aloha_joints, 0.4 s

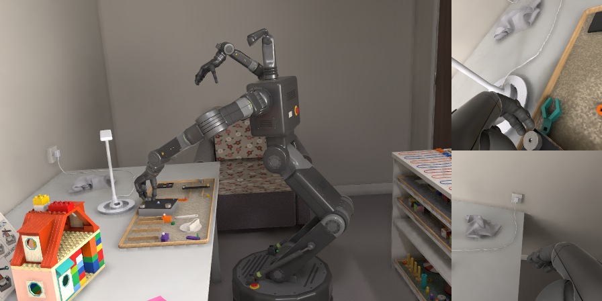R joints 106 61 -63 102 -82 83 -133, 461 -225 478, -5 41 -91, 99 12 0, 96, tips 15 -12 123, 21 106 124, 4 106 125, -13 107 122, -28 104 102. L joints 63 85 -90 94 86 -24 -2, 429 484 56, 0 0 -100, -98 20 0, 35, tips 15 -23 124, 24 -73 125, 6 -73 125, -10 -40 62, -22 -39 55. Torso joints 284. Base. Camera -648 1993 696, 41 -88 -24, -91 -40 -7
[1.105, 1.481, -1.566, 1.643, 1.499, -0.426, -0.030, 0.37, 0.015, -0.023, 0.124, 0.024, -0.073, 0.125, 0.006, -0.073, 0.125, -0.010, -0.040, 0.062, -0.022, -0.039, 0.055, 1.846, 1.066, -1.108, 1.783, -1.424, 1.442, -2.317, 1.00, 0.015, -0.012, 0.123, 0.021, 0.106, 0.124, 0.004, 0.106, 0.125, -0.013, 0.107, 0.122, -0.028, 0.104, 0.102, 0.284, 0.000, 0.000, 0.000]

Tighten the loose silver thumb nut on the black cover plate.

[1.065, 1.470, -1.528, 1.778, 0.805, -0.611, 0.977, 0.36, 0.015, -0.022, 0.124, 0.024, -0.072, 0.125, 0.006, -0.072, 0.125, -0.010, -0.040, 0.065, -0.022, -0.040, 0.058, 1.846, 1.066, -1.108, 1.783, -1.424, 1.442, -2.317, 1.00, 0.015, -0.012, 0.123, 0.021, 0.106, 0.124, 0.004, 0.106, 0.125, -0.013, 0.107, 0.122, -0.028, 0.104, 0.102, 0.284, 0.000, 0.000, 0.000]
